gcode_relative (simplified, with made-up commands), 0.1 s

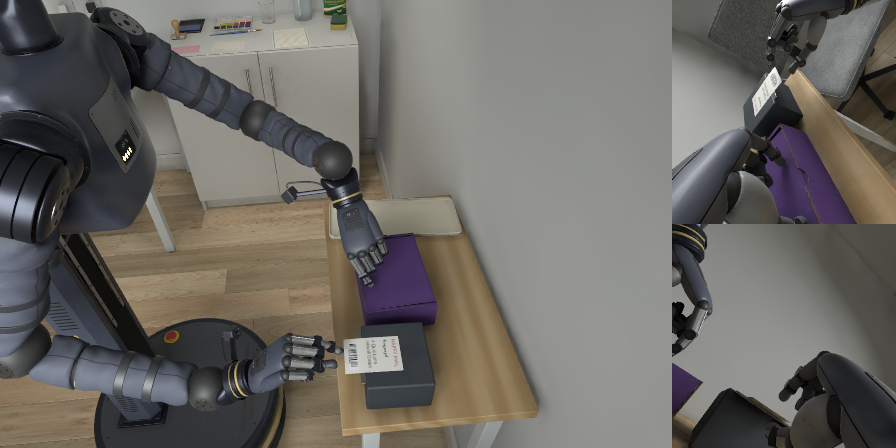R 432 -276 76, 96 -4 -26, 26 -1 97, 15, tips 15 26 124, 15 68 125, 7 43 74, -10 41 66, -22 40 59. L 516 -85 75, 31 0 -95, -4 100 -1, 40, tips 14 -9 124, 15 -85 126, 7 -44 74, -10 -41 66, -21 -39 60. Base. Camera 432 -678 755, 3 73 -68, 100 -8 -4

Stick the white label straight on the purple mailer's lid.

T1 G91 G1 X4.7 Y0.1 Z0.1 A0.0 B0.0 C0.0 S10.7
T1 M100 (thumb) 0.0 -1.1 0.1
T2 G91 G1 X5.2 Y4.0 Z7.0 A-0.1 B0.9 C0.0 S33.3
T2 M100 (thumb) -0.2 -5.5 -0.6
T2 M100 (index) 0.0 4.9 -0.5
T2 M100 (middle) 0.0 0.0 -1.7
T2 M100 (ring) 0.0 0.0 -1.5
T2 M100 (little) -0.3 -0.2 -0.9
